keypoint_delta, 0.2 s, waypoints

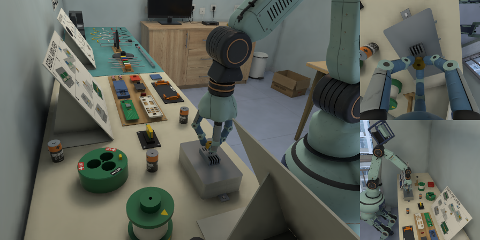R 105 367 500, -1 100 0, 85 1 -52, 19, tips 0 -20 146, 15 7 146, -14 8 145. Base. Camera 1287, 3 51 86, 100 -6 0

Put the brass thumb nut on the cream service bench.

R492485495513500492488499507t500519491i484485488m514489491 B500500500
